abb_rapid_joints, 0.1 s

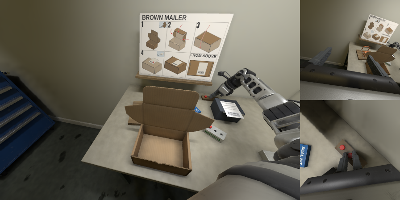R joints 29 62 -6 48 -103 76 -59, 450 -623 32, 40 16 -90, 38 -92 0, 15. L joints 11 47 57 140 -76 92 6, 314 294 377, 77 -56 -30, -58 -81 4, 110. Torso joints 471. Base. Head -22 42. Camera 118 -31 471, 69 -28 -67, -37 -93 0
T_ROB_R: MoveAbsJ [28.6,61.9,-6.4,47.7,-102.8,76.3,-58.8], vmax, fine, tool0;
T_ROB_R: g_MoveTo 15.1;
T_ROB_L: MoveAbsJ [10.7,47.3,56.8,140.5,-76.4,92.3,6.1], vmax, fine, tool0;
T_ROB_L: g_MoveTo 110.0;
Set_torso [470.8];
Set_base [0.0,0.0,0.0];
Set_head [-22.0,41.9];

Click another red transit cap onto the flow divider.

T_ROB_R: MoveAbsJ [28.0,63.7,-5.9,50.6,-102.0,77.9,-56.6], vmax, fine, tool0;
T_ROB_R: g_MoveTo 0.1;
T_ROB_L: MoveAbsJ [10.7,47.2,56.9,140.5,-76.4,92.4,6.1], vmax, fine, tool0;
Set_head [-21.8,41.9];
